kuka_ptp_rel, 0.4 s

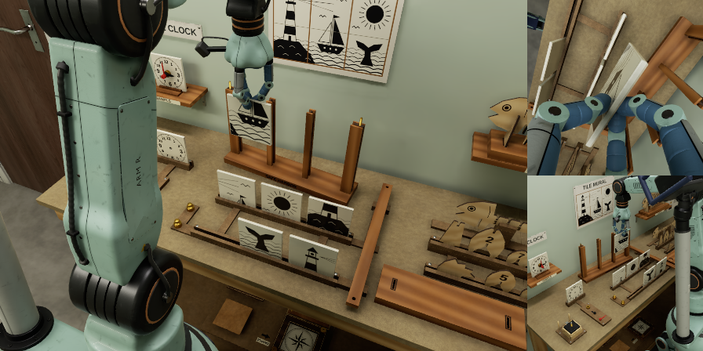R joints -1 -1 96 0 75 6, 402 10 323, 0 1 -100, 100 -8 0, 1, tips 0 -12 146, 6 5 145, -4 5 145. Torso joints 201. Base. Camera -248 -314 754, 68 31 -66, 40 -91 -1

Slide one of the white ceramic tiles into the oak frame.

PTP_REL {A1 2.61, A2 11.72, A3 -21.51, A4 0.37, A5 10.08, A6 -1.37}
GRIP(26.5)
